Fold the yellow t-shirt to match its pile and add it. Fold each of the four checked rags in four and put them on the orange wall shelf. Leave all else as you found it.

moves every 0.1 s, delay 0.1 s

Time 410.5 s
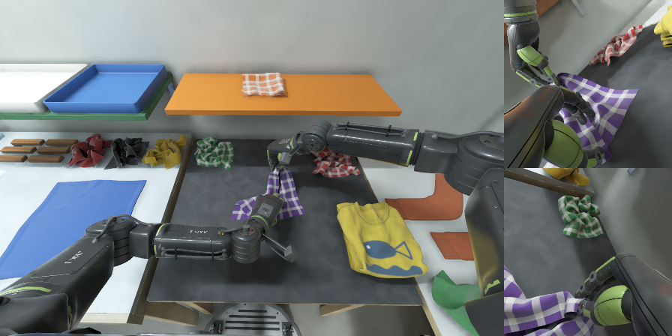C549 R522627360501600500431500572000t516539625i525550625m508551626r490543556l478541551e597556298 L520644324518591536460541418040t515481624i524425626m506426626r490460566l478461560e425605285

hold
hold
R500500495 L497500495500501501500
R500502490 L495500489499502501500e494497500
R499503484 L491501483498503501500t500502501e489496499
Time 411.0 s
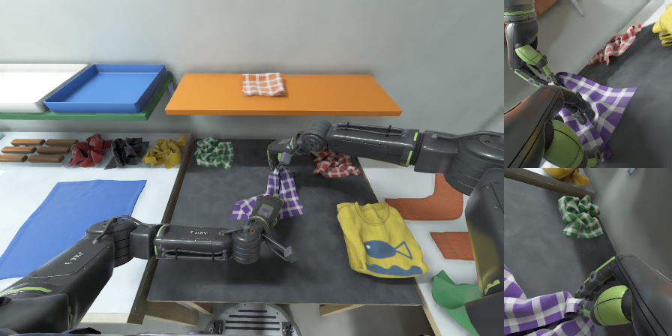C549 R522628359501600500431500572000t516539625i525550625m508551626r490543556l478541551e598557297 L520644323517592536459540418039t515479624i524425626m506426626r490460566l478461560e423605285

R499503480 L488501480497504501500
R499503479e509500494 L487500480497504501500t500504501
R499504479e506500496 L486501482497504502500
R499504480 L484501486497504502500t499505500
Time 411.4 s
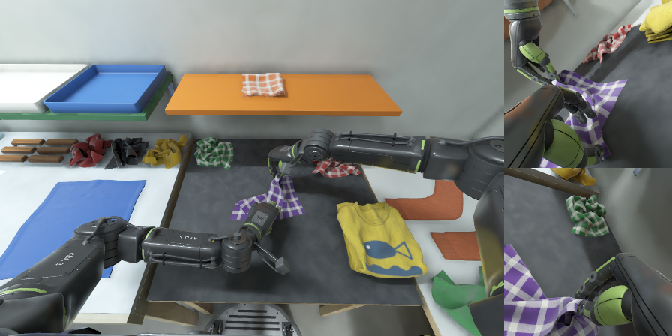C549 R522629351501600500431500572000t516540625i525550625m508551626r490543556l478541551e601557295 L515644315518593531454536419038t515479625i524425626m506426626r490460566l478461560e417603284

R499504480 L482501489498505501500
R498503480 L480501491499505501500
R498503479 L478501492498504501500t500505501
R498503479 L476501493498504501500e475485495
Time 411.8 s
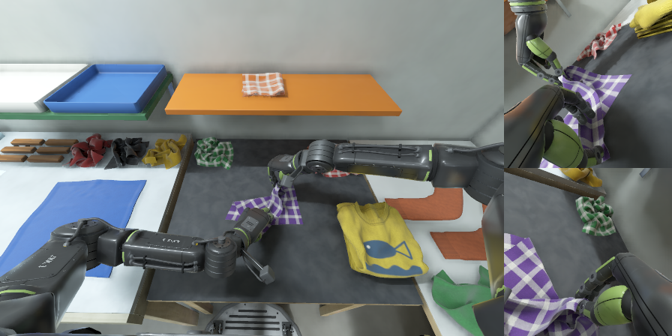C549 R522631342500600500431500572000t516540625i525550625m508551626r490543556l478541551e604559292 L507644311518594528448533421039t515480624i524425626m506426626r490460566l478461560e408600281

R498503480 L475501494499505501500
R498503480 L475501495499505501500t499505500
R498504480 L475501496498504501500
R497504480 L475502497498504501500t499505500
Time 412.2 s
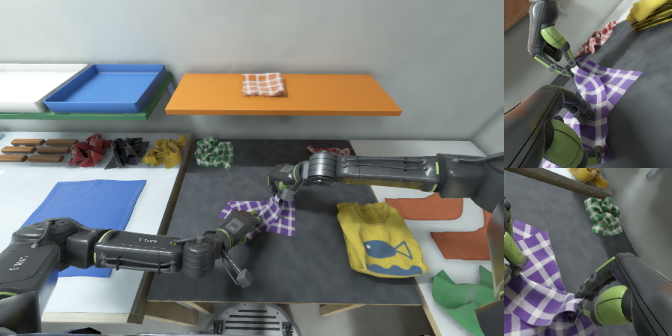C549 R521633333500600500431500572000t516540625i525550625m508551626r490543556l478541551e607561290 L496644308518595524442530424040t515481624i524425626m506426626r490460566l478461560e397593278

R497504479 L476501499499504501500
R498504479 L476501499499504501500
R497505479 L476501500499504501500e481481490
R497506479 L476501500499503501500t499504500e482480490
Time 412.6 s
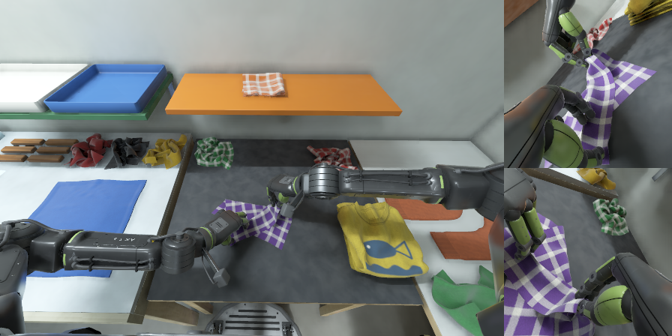C549 R520635326500600500431500572000t516540625i525550625m508551626r490543556l478541551e608565288 L488644308518596521438528427040t515481624i524425626m506426626r490460566l478461560e388585273

R497506478 L476501500500503501500
R497506478 L476501500500504501500
R496507479e499507499 L477501500499504500500
R497506483e498505500 L480501500499502500500
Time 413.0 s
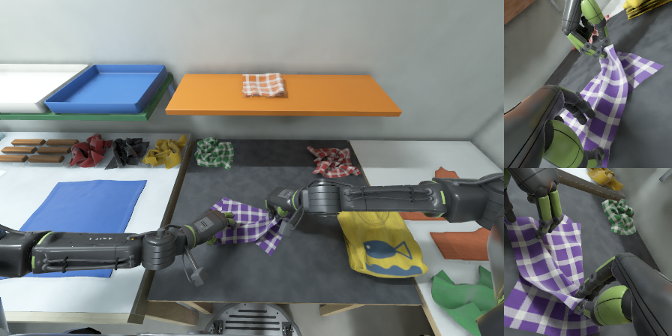C549 R518639315500600500431500572000t516540625i525550625m508551626r490543556l478541551e609569287 L477645308518596519433526431041t515482624i524425626m506426626r490460566l478461560e381578268

R498503488e499505499 L485501500500502500500
R499501493 Lt499503501
L497501500
hold
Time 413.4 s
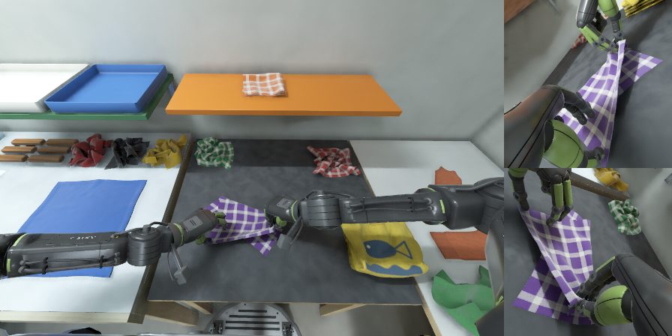C549 R518640312500600500431500572000t516540625i525550625m508551626r490543556l478541551e609570286 L473644308519596519432526432040t515481624i524425626m506426626r490460566l478461560e379575266

hold
hold
R499500499 L501502501496501504500t498505500i500499500m500498500
R498502498 L502503502493502508500t498506500
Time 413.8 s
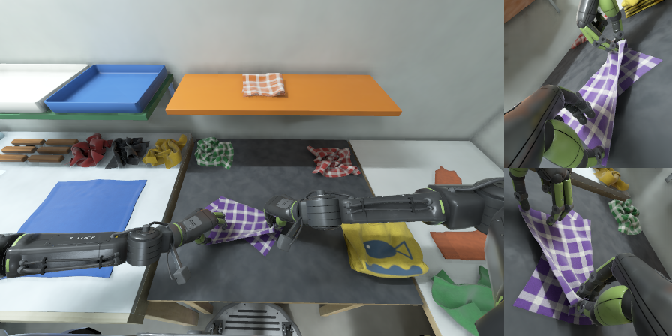C549 R518640312500600500431500572000t516540625i525550625m508551626r490543556l478541551e609570287 L473645308517597516431523432040t515480625i524425626m506426626r490460566l478461560e379574268

R498503498 L503503502492503510500
R498502498 L503503501492503510500
R497502498 L503503501491503509500t499505500
R497502498 L503503500492503509500
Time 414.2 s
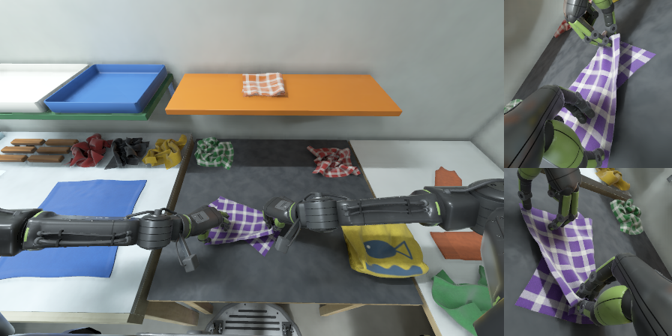C549 R516641312500600500431500572000t516540625i525550625m508551626r490543556l478541551e608572287 L474646308503600503426505433044t514484624i524424626m506424626r490460566l478461560e384570278

L502501500495502506500
Lt500500501
Lt501498500i500501500m500501500
Lt502493499i499503499m500503499r500500499l501500499
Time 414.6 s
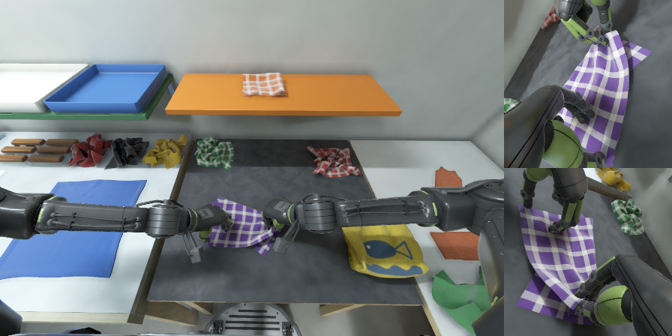C549 R516642312500600500431500572000t516540625i525550625m508551626r490543556l478541551e607572287 L474646308498600499425498434045t514485625i524425625m506425625r490460566l478461560e387568282

Lt502488498i499506499m500505498r500500497l501500497
L500501499t500498500i500502500m500502500r500500501l501500500
Lt500497501i500503501m500503501r500500501l500500501
L501500500t500498501i500503501m500503501
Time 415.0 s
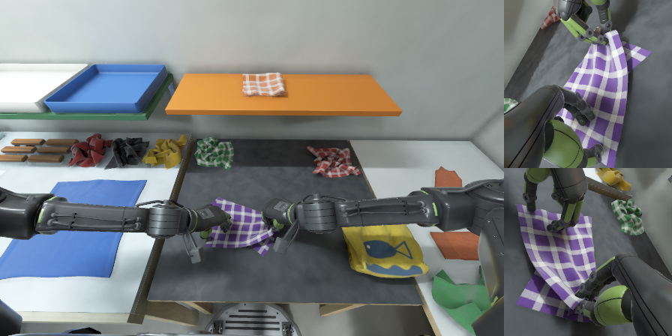C549 R516642312500600500431500572000t516540625i525550625m508551626r490543556l478541551e607572287 L474646308498600499425498434036t515479624i523428625m506428625r490460566l479461559e387568282

L502501501t500496500m500504500
L503501502t500495500i500505500m500505500e504498506
L502501501t500495500i501505500m500505500
L502501501i501504500m500504500
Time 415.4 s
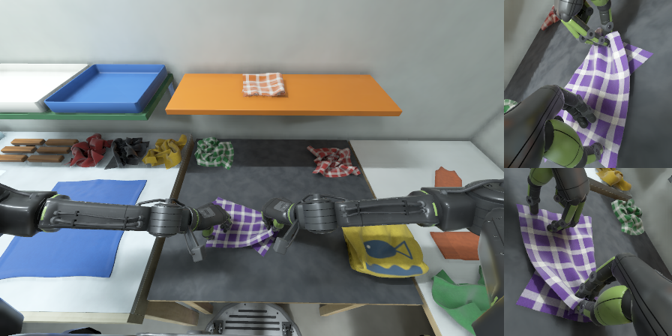C549 R516642312500600500431500572000t516540625i525550625m508551626r490543556l478541551e607572287 L475646309498600499425498434024t515474625i523434625m506434625r490460566l479461559e388568283

L502501501t500495500i500504500m500505500
L503501501t500495500i500504500m500505500
L503501501i500504500m500505500
L502501502t500495500i500504500m500505500
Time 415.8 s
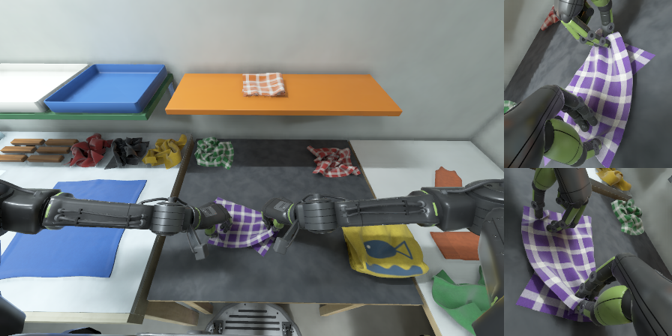C549 R516642312500600500431500572000t516540625i525550625m508551626r490543556l478541551e607572287 L477646310498600499425498434012t516468625i524440625m506441625r490460566l479461559e389568284

L502500502t499495499i500503500m500505500
L503500501t499495500i500503501m500505500
L503500502t500495500i500503501m500505500
L503500502t500496500i500504500m500505500
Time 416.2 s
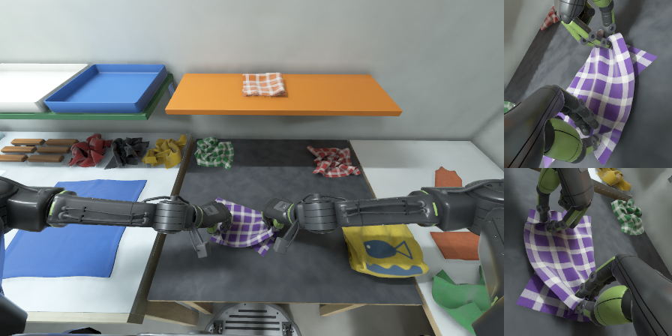C549 R516642312500600500431500572000t516540625i525550625m508551626r490543556l478541551e607572287 L477646311498600498425498434002t515463625i523445625m506446625r490460566l479461559e390568285

L502500502t500495500i500505500m500505500
L502500502t500495500i500504500m500505500
L502500501t500494500i500504500m500505500
Lt500495499m500502499
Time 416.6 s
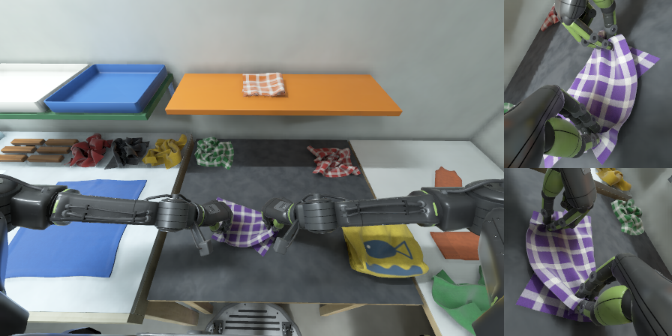C549 R516642312500600500431500572000t516540625i525550625m508551626r490543556l478541551e607572287 L478646312498600498425497434000t515462626i524450626m507451626r490460566l479461559e391568286

Lt501485495i499505498m499506497r500499499l500500499
Lt502476491i497510496m499510494r500500497l500500497
Lt503472488i496512495m498513493l501500497
Lr500500497
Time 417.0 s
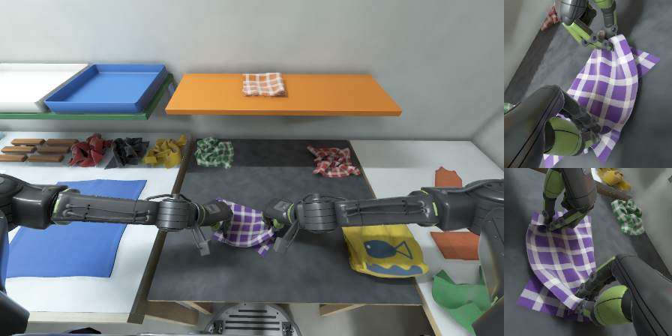C549 R516642312500600500431500572000t516540625i525550625m508551626r490543556l478541551e607572287 L478646312498600498425497434000t516459625i524450626m508451626r490460563l479461557e391568286

Lt502474489r500500497l501499498
Ll500500498
Lr500500497l500500498
Ll500500498
L501499499t501480491i498509496m497508495
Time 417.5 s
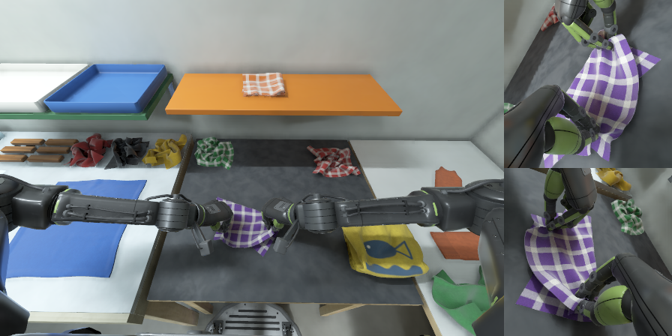C549 R516642312500600500431500572000t516540625i525550625m508551626r490543556l478541551e607572287 L478646312498600498425497434000t516456624i523450626m508453625r490460560l479460554e391568286

L500496499t500497497i501497500m499495499r500500502l500500501
L501493499501500499500t500518500i503480501m502475503r500500504l500501504
L501493499502500498500t500530502i501478501m501476502r500501504l500501503
L501495498503500497500t499526502i500483500m501482500r500500502
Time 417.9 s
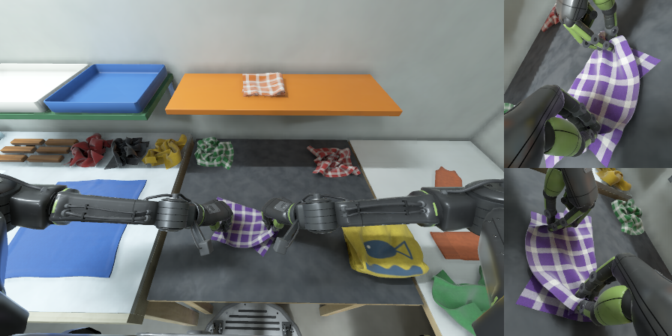C549 R516642311500600500431500572000t516540625i525550625m508551626r490543556l478541551e607572287 L478645312499600499425499434008t516462624i525439626m506439626r490460562l479461556e390568285

L500496498503500496500i498489499m500490498r500500502l500500502
L500497498503500496500t500504499
L501498498503500497500m500496500r500500502
L501498498503500497500l501500502
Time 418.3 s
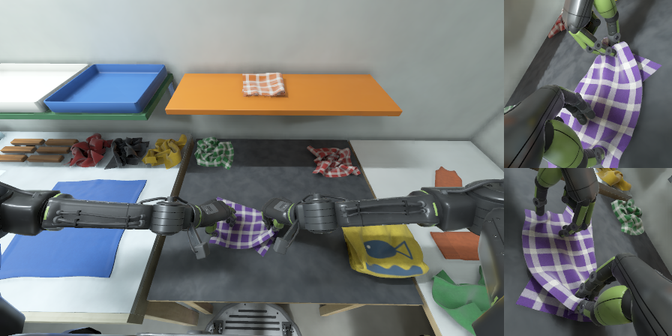C549 R516642311500600500431500572000t516540625i525550625m508551626r490543556l478541551e608572287 L479644311504600503425505434042t515482624i523424626m507425625r490461564l478461558e388569282

L501498498503500497500r500499501
L501498498503500497500
L501498498503500497500
L500498498503500496500
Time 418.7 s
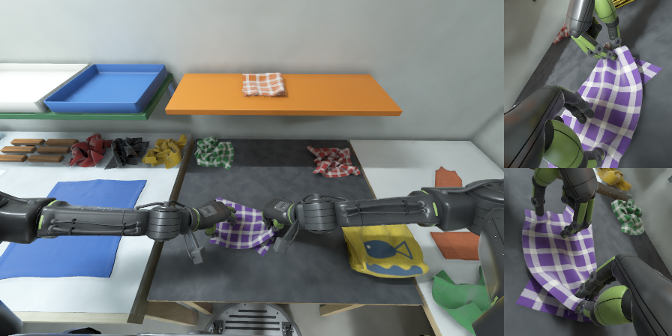C549 R516642311500600500431500572000t516540625i525550625m508551626r490543556l478541551e607572287 L479643311509599508425512435043t515482624i523423626m506424625r490460566l479461560e386571279

L500498498503500496500
L500500498
L501502499501500499500
L501504500
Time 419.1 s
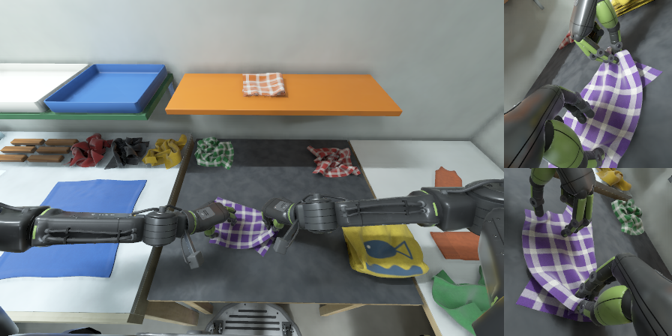C549 R516642312500600500431500572000t516540625i525550625m508551626r490543556l478541551e608572287 L479643311513599511426517435043t515482624i523423626m506424625r490460566l479461560e385573277

L501505499
L500503499
L500501499
hold
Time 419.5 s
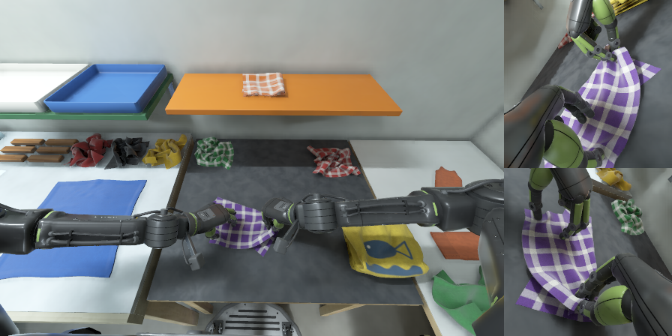C549 R516642312500600500431500572000t516540625i525550625m508551626r490543556l478541551e607572287 L480645311513599511426517435043t515482624i523423626m506424625r490460566l479461560e385574277

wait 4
L501499499t500501501
hold
hold
hold
R500500497 L499500495
R499501494 L498500491500500501500
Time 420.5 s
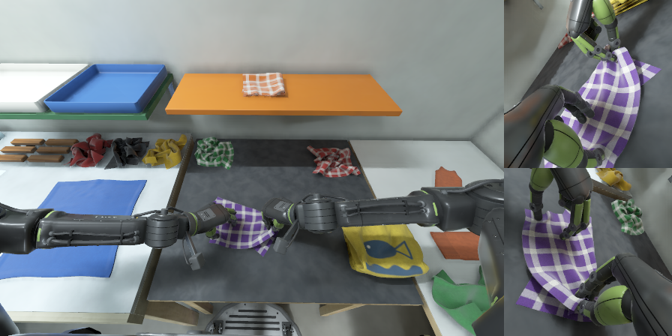C549 R516642311500600500431500572000t516540625i525550625m508551626r490543556l478541551e607572287 L480645311513599511426517435044t515483625i523423626m506424625r490460566l479461560e385574276

R499501493 L498500489499500501500t501501500
R499500494 L498500489499500501500t501501499
R499500494 L498500489499500501500
R499500494 L498500490499500502500
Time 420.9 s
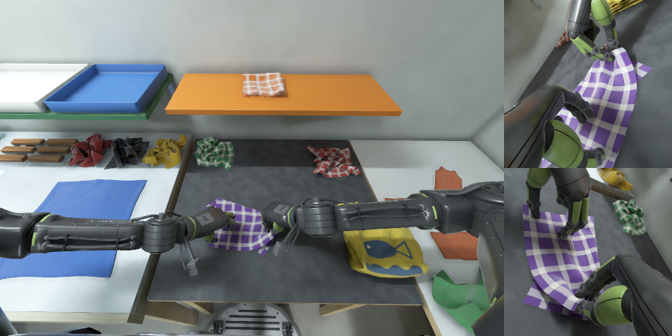C549 R516642309500600500431500572000t516540625i525550625m508551626r490543556l478541551e607574286 L479645306511599510426515435044t515483624i523423626m506424625r490460566l479461560e384574275

R499500496 L499501495497500504500
L501501499494500506500e509491517
L502501501493500508500
L502501501494500507500t500501501
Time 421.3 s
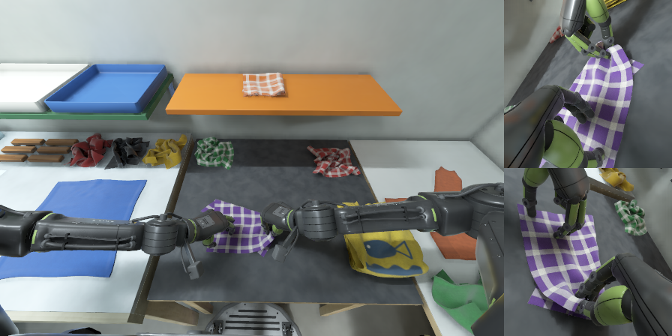C549 R515643308500600500431500572000t516540625i525550625m508551626r490543556l478541551e607574286 L478646305505600504425506434044t515483624i523423626m506424625r490460566l479461560e387572280

L501500500497501504500t500500501
L500500499499500502500
Li501500500
hold
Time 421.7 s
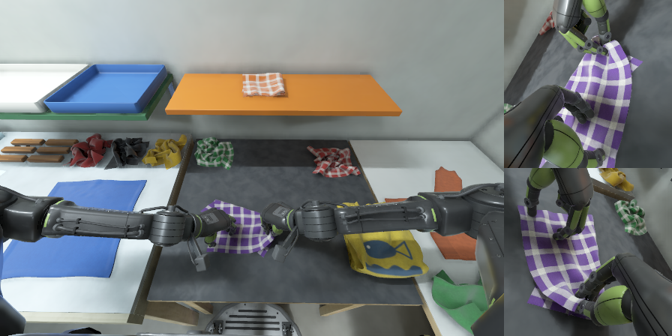C549 R515643308500600500431500572000t516540625i525550625m508551626r490543556l478541551e607574286 L478646305499600500425499434044t515483625i523424626m506424625r490460566l479461560e389571283

Lt500494500i500505500m500505500
hold
L501500499t500494500i500505500m500505500
L501500500t500494500i500506500m500505500
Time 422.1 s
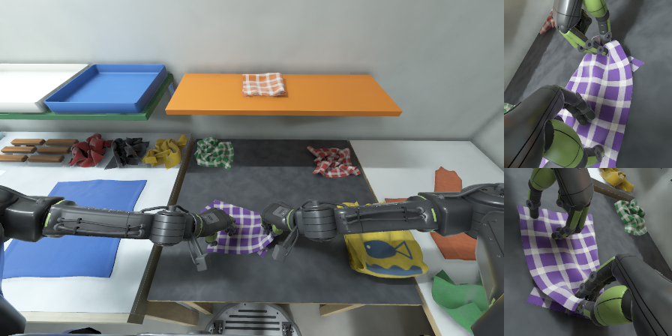C549 R515643308500600500431500572000t516540625i525550625m508551626r490543556l478541551e607574286 L478646305499600500425499434034t516477625i524428626m506429625r490460566l479461560e389571283

L501500500i500505500m500505500
L501500500t499494500i500506500m500505500
L501500500t499494499i500506500m500505500
L501500500t500494499i500506500m500505500
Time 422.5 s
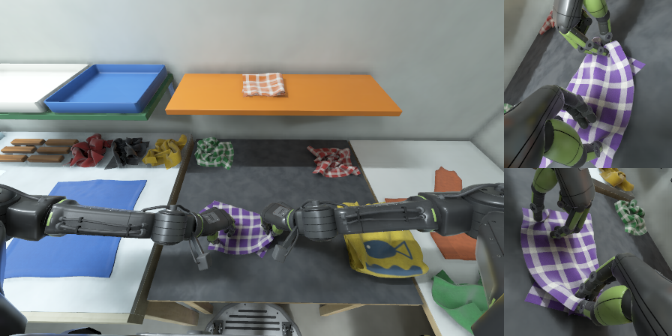C549 R515643308500600500431500572000t516540625i525550625m508551626r490543556l478541551e607574286 L479646305499600499425499434019t515470624i524435626m506436625r490460566l479461560e389571283

L501500500t500495500i500506500m500505500
L501500500i500506500m500505500
L501500500t500497500i500506500m500505500
L501500500t500495500i500507500m500505500
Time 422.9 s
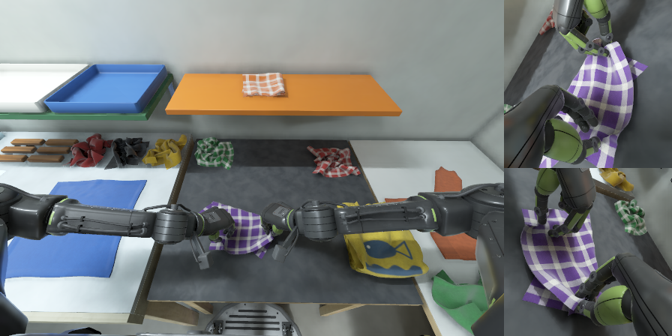C549 R515643308500600500431500572000t516540625i525550625m508551626r490543556l478541551e607574286 L479646306499600499425499434010t515466625i524441626m506441625r490460566l479461560e390571284

L501500501t500495500i500507500m500505500
L501500501t500495500i500507499m500505500
L501500500t500495500i500508499m500505500
L501500500t500494500i499507498m500505500
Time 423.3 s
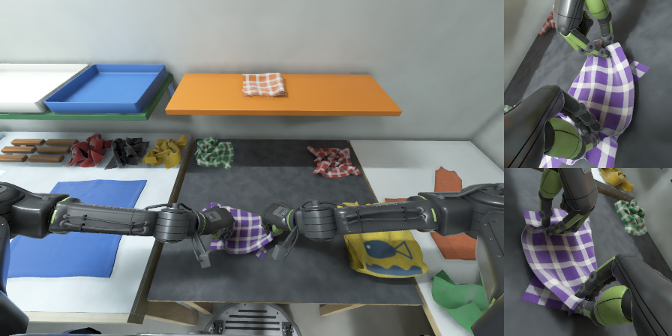C549 R515643308500600500431500572000t516540625i525550625m508551626r490543556l478541551e607574286 L480646306499600499425499434000t515460625i524449626m506447625r490460566l479461560e390571284

L501499500t500494500m500505500
Lt500493499i499503499m500505499
Lt501493497m500503498l500500499
Lt502484494i497508497m499508496r500500498l500500498
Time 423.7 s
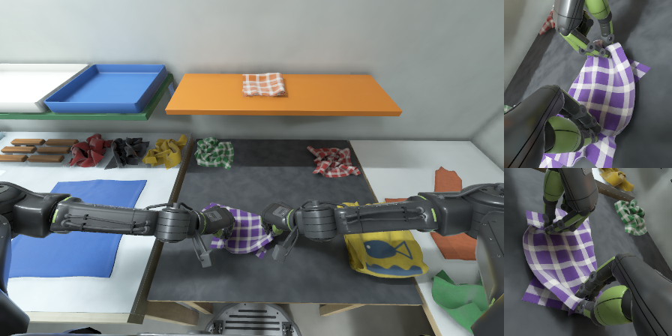C549 R515643308500600500431500572000t516540625i525550625m508551626r490543556l478541551e607574286 L480646307499600500425499434000t515457625i524451625m507451626r490460566l479461560e390571284

Lt502475490i496512495m498512494r500500497l500500497
Lt502474490i496513495m498512494
Lr500500497l501500497
Li493510495r500500497
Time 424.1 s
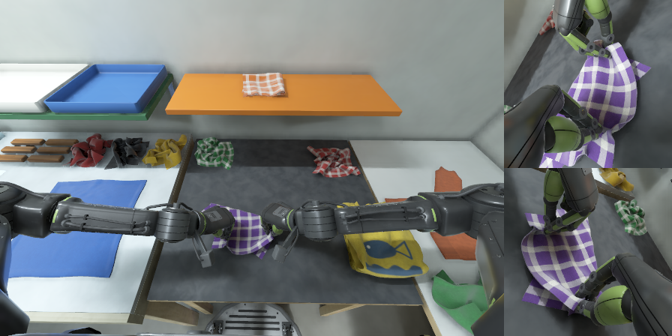C549 R515643308500600500431500572000t516540625i525550625m508551626r490543556l478541551e607574286 L480646307499600500425499434000t517455625i526453625m508453625r491460562l479461556e390571284

Lt501474489m497511494l501499498
Li494511495r499500497l500500498
L500498499t502478491i498510496m498507495r499500499
L500494499t501499498i501495500m501491500r500500502l500500502
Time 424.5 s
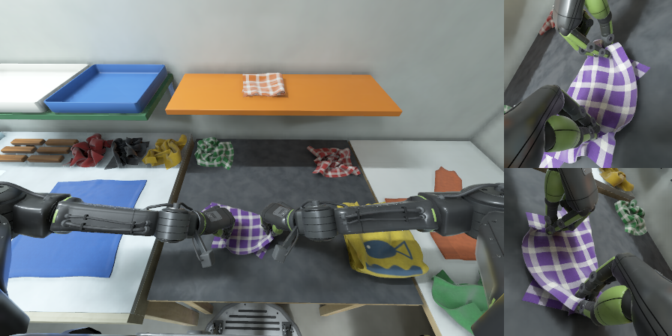C549 R515643308500600500431500572000t516540625i525550625m508551626r490543556l478541551e607574286 L480646306499600499425499434000t516453625i525451626m506453625r490460560l479461554e390571284

L500492499t499523500i500480501m501476501r500500504l500500502
L500494499t499530501i499473500m500475501l500499504
L500496498t499527500i500479499m500481500r500500502l500500503
L499498498t500515499i499488499m500488499r500500502l500500502
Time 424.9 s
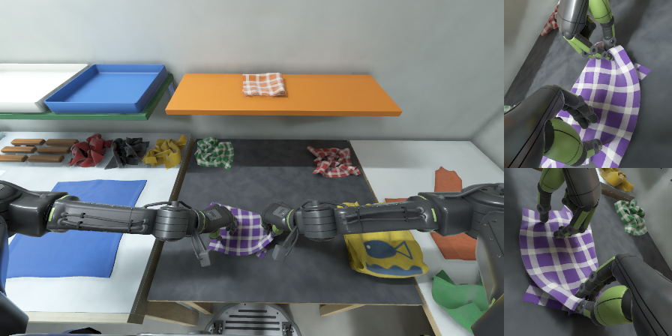C549 R515643308500600500431500572000t516540625i525550625m508551626r490543556l478541551e607574286 L480644306499600500425499434037t515479625i525426626m506428626r490460563l479460558e390570284

L499499498r500500502l500500501
L499500498500500499500i499498500r500500502l500500501
L499500498
L499499498
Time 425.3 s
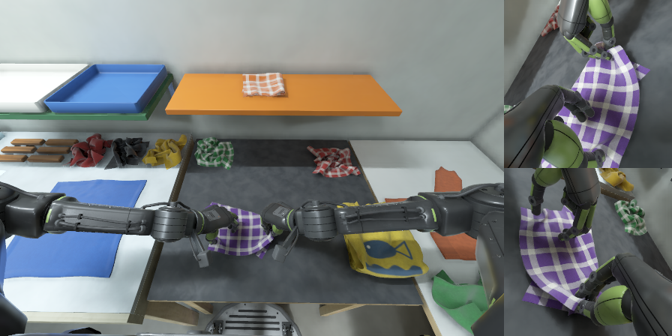C549 R515643308500600500431500572000t516540625i525550625m508551626r490543556l478541551e607574286 L479644306500600499425500434048t515485624i524422625m506421625r490460566l478461559e389570283

L499499498501500500500
L499500498
L499500498
hold
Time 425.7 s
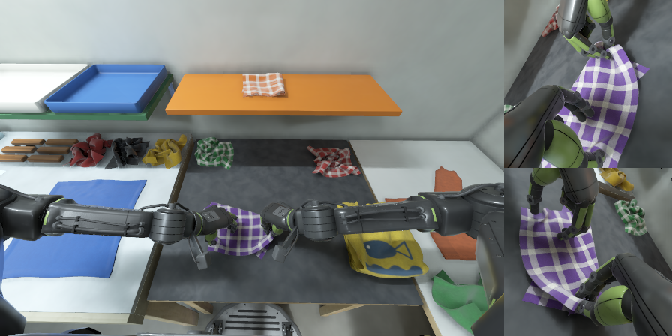C549 R515643308500600500431500572000t516540625i525550625m508551626r490543556l478541551e607574286 L479644305500600500425500434048t515485624i524422625m506421625r490460566l478461559e389570283

L499499498
L499499498501500499500
L499499498
hold
hold
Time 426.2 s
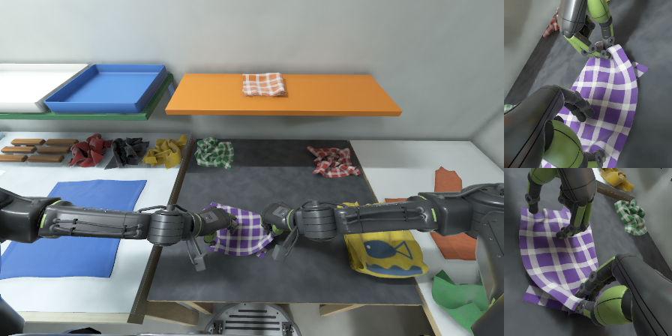C549 R515643308500600500431500572000t516540625i525550625m508551626r490543556l478541551e607574286 L479644305501600501425501434048t515485624i524422625m506421625r490460566l478461559e388571282

L497502497
L495503495
L496504495
L499504498
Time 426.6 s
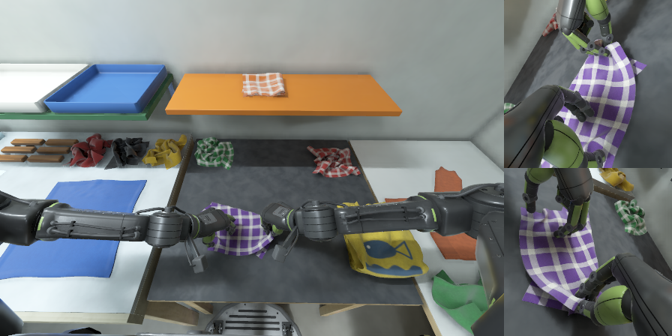C549 R515643308500600500431500572000t516540625i525550625m508551626r490543556l478541551e607574286 L477645304501600501425501434048t515485624i524422625m506421625r490460566l478461559e387571280

L500503499
L500501499
L500501499
hold
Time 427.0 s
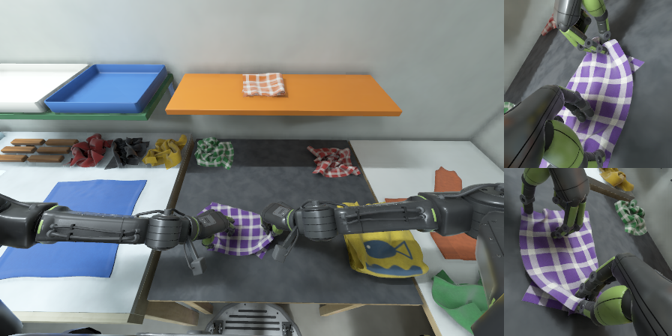C549 R515643308500600500431500572000t516540625i525550625m508551626r490543556l478541551e607574286 L477646304501600501425502434048t515485624i523422625m506421625r490460566l478461559e387572280

hold
L501500500t500495500i500504500m500504500
hold
L502501501t500495500i500504500m500504500
L502501501t500496500i500504500m500504500
L502500501i500504500m500504500
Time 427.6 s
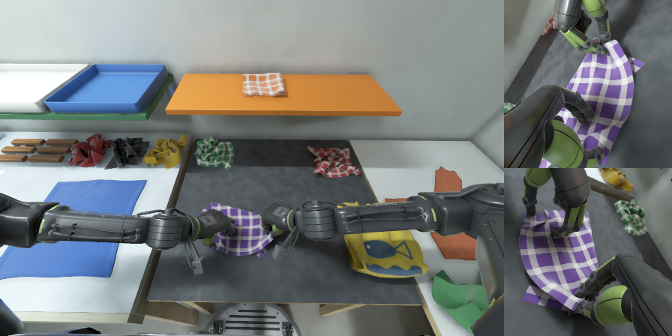C549 R515643308500600500431500572000t516540625i525550625m508551626r490543556l478541551e607574286 L478646305501600501425502434038t515479624i523427625m506427625r490460566l478461559e387572281

Lt500497500i500504500m500504500
L502501501t500497500i500504500m500504500
L502501501t500497500i500504500m500504500
L502500500t500496500i500504500m500504500
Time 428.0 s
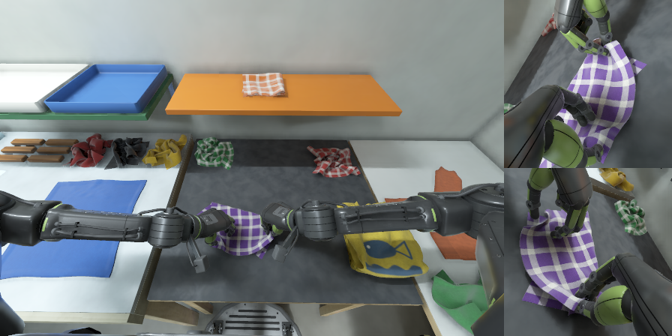C549 R515643308500600500431500572000t516540625i525550625m508551626r490543556l478541551e607574286 L479646305501600501425502434030t515477624i523431625m506431625r490460566l478461559e388572281

L502500500i500504500m500504500
L502501501t500496500i500504500m500504500
Lt500496500i500504500m500504500
L501500500t500496500i500503500m500504500
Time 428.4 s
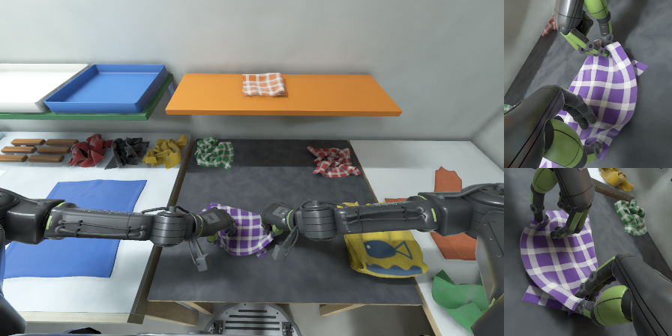C549 R515643308500600500431500572000t516540625i525550625m508551626r490543556l478541551e607574286 L479646306501600501425502434020t515472624i524436625m506437625r490460566l478461559e389572282

L502501501t500496500i500504500m500504500
L502501501t500496500m500504500
L502500501t500496500i500503500m500504500
L502500501t500496500i500503500m500504500
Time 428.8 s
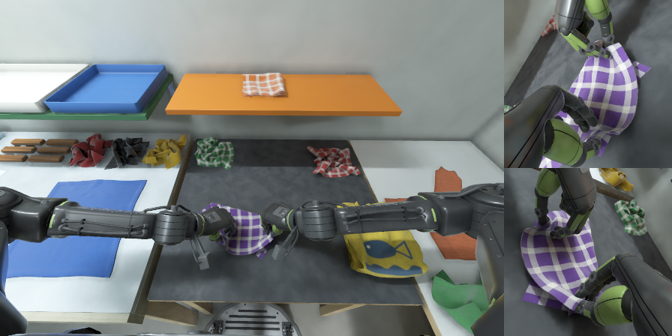C549 R515643308500600500431500572000t516540625i525550625m508551626r490543556l478541551e607574286 L480646307501600501425502434012t515468624i523440625m506441625r490460566l478461559e389573283

L502501501t500496500m500504500
Lt500496500i500503501m500504501e502497504
Lt499496500m500504501
Lt499495500i500503500m500505500
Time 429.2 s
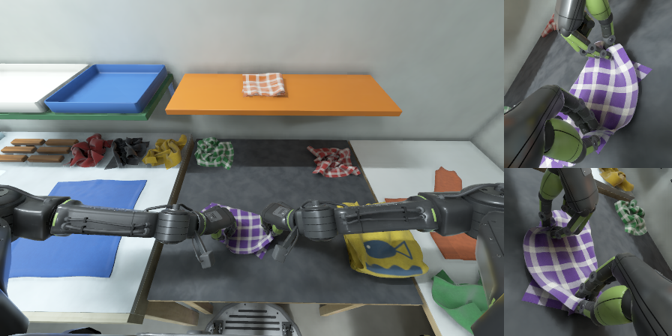C549 R515643308500600500431500572000t516540625i525550625m508551626r490543556l478541551e607574286 L481646307501600501425502434004t516464624i523444625m506445625r490460566l478461559e390572284

Lt500495500i500505500m500506500
Lt500494500m500506500
Lt500495500i500505500m500501500
Lt500495499i500505499m500502499
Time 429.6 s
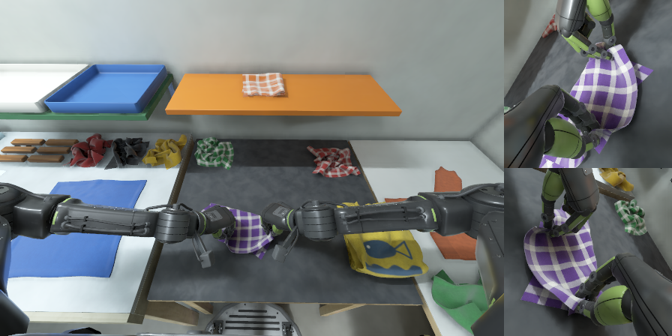C549 R515643308500600500431500572000t516540625i525550625m508551626r490543556l478541551e607574286 L481646307501600501425502434000t515463626i524447626m507449627r490460566l478461559e390572284

Lt501485495i499506497m499507496r500499499l501500499
Lt502477491i497510496m498512495r500500497l501500497
Lt502471488i496512495m498514493
Lm499514493r500500497
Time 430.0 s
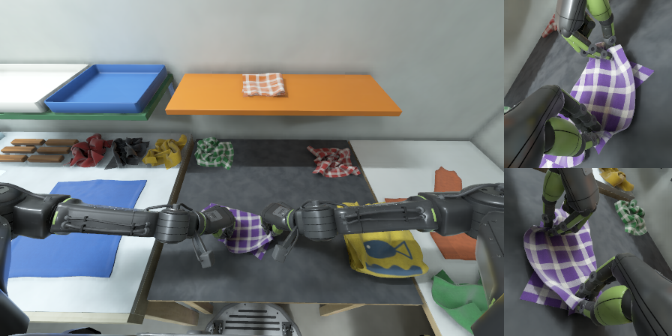C549 R515643308500600500431500572000t516540625i525550625m508551626r490543556l478541551e607574286 L481646307501600501425502434000t515461626i524449626m505450626r490460563l479460557e390572284

Lr500500497l500500498
Lr500500497l500500498
Lr500500497l500499498
Lr500500497l500499498
